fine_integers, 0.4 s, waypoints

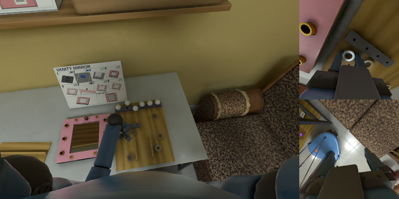R 31 -511 117, 0 0 -100, -40 -92 0, 94. L 379 189 20, 0 0 -100, 58 -82 0, 40. Base. Camera 100 3 884, 54 3 -84, 5 -100 0
3149,-51101,11671,-30742,6410,43,9400,37854,18922,1960,29900,9542,-48,4045,0,0,0

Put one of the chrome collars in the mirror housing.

3139,-51114,11665,-30741,6409,41,9400,37863,18915,2137,29899,9540,-48,0,14,6,-3
